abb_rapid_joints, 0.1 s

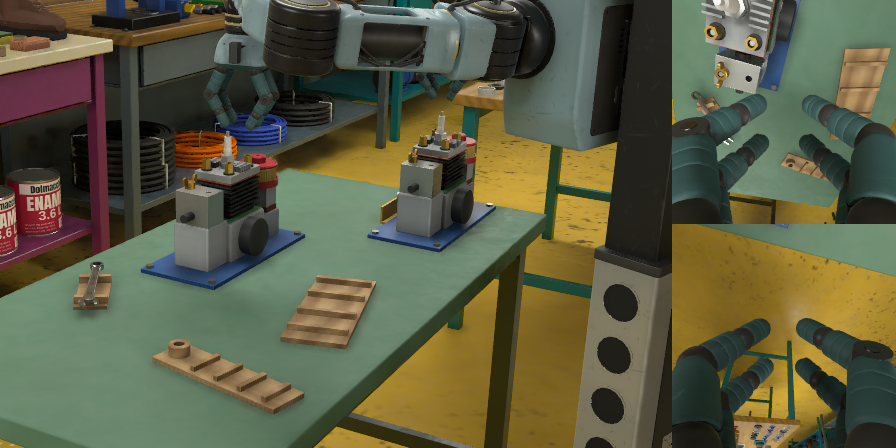R joints 96 43 -97 92 78 -92 16, 547 -246 221, 16 -25 -96, 84 54 0, 19, tips 19 -18 131, 19 17 131, -19 17 131, -19 -17 131. L joints 101 75 -92 106 -87 100 -117, 437 372 264, -1 4 -100, -84 -54 -1, 26, tips 18 21 131, 19 -21 131, -19 -21 131, -19 21 131. Torso joints 717. Base. Camera -837 1414 648, 67 -67 -32, -69 -72 3
T_ROB_R: MoveAbsJ [96.1,43.0,-96.9,92.3,77.8,-92.0,16.5], vmax, fine, tool0;
T_ROB_R: g_MoveTo 18.7;
T_ROB_R: Set_thumb [18.6,-17.8,131.0];
T_ROB_R: Set_index [18.6,17.1,131.0];
T_ROB_R: Set_middle [-18.6,17.3,130.7];
T_ROB_R: Set_ring [-18.6,-16.9,131.3];
T_ROB_L: MoveAbsJ [100.9,75.1,-91.7,106.0,-86.5,99.5,-116.7], vmax, fine, tool0;
T_ROB_L: g_MoveTo 25.7;
T_ROB_L: Set_thumb [18.2,21.1,131.0];
T_ROB_L: Set_index [18.6,-20.8,130.7];
T_ROB_L: Set_middle [-18.6,-20.5,130.7];
T_ROB_L: Set_ring [-18.6,21.0,130.9];
Set_torso [716.7];
Set_base [0.0,0.0,0.0];

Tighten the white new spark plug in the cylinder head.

T_ROB_R: MoveAbsJ [96.0,42.9,-96.9,92.0,77.8,-92.0,16.4], vmax, fine, tool0;
T_ROB_R: g_MoveTo 18.4;
T_ROB_R: Set_index [18.6,16.6,131.0];
T_ROB_R: Set_middle [-18.6,17.4,130.7];
T_ROB_R: Set_ring [-18.6,-17.1,131.3];
T_ROB_L: MoveAbsJ [99.4,79.6,-91.7,109.2,-85.9,96.3,-117.8], vmax, fine, tool0;
T_ROB_L: g_MoveTo 25.5;
T_ROB_L: Set_index [18.6,-21.4,130.7];
T_ROB_L: Set_middle [-18.6,-20.2,130.7];
T_ROB_L: Set_ring [-18.6,21.1,130.8];
